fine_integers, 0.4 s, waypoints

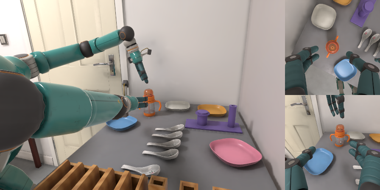R 557 35 144, 32 91 -26, 95 -33 1, 88, tips 0 -53 146, 12 51 146, -12 52 147. L 650 205 204, 32 -2 -95, -8 -100 0, 71, tips 0 45 146, 12 -44 147, -12 -43 147. Base. Camera 486 -637 368, 16 95 -28, 98 -19 -5
55730,3540,14416,-16678,-11986,-12923,8751,0,-5312,14558,1151,5146,14639,-1152,5152,14658,65001,20499,20405,30856,-1212,5155,7128,0,4477,14586,1151,-4379,14682,-1151,-4343,14670,0,0,0

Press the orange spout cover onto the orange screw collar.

55788,3557,14359,-16645,-12020,-12960,8782,0,-5334,14555,1151,5169,14639,-1151,5146,14650,62802,20713,27605,30881,-1029,5150,7155,0,4473,14592,1152,-4417,14683,-1151,-4347,14669,-5,-37,9
